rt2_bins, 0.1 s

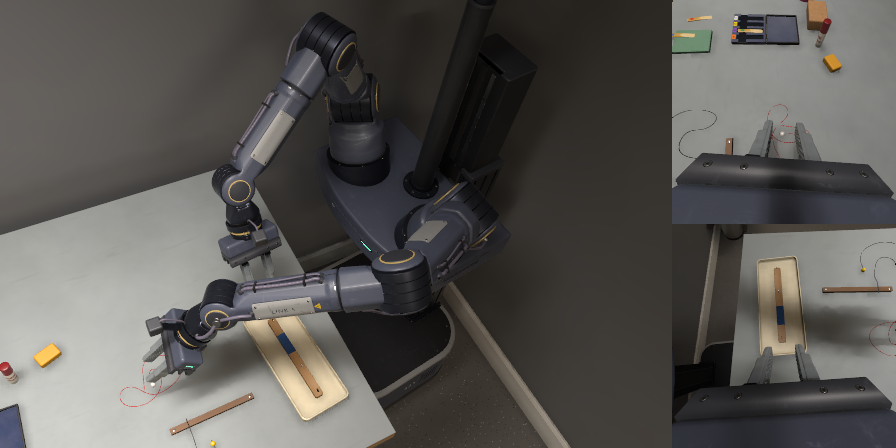R 475 77 120, 1 50 -86, 100 -2 0, 32. L 734 113 85, 60 -17 -78, -28 -96 0, 32. Camera 836 654 1240, -41 -44 -80, -82 56 11

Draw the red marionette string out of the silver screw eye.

0 128 128 128 128 128 128 182 126 129 135 128 128 128 182
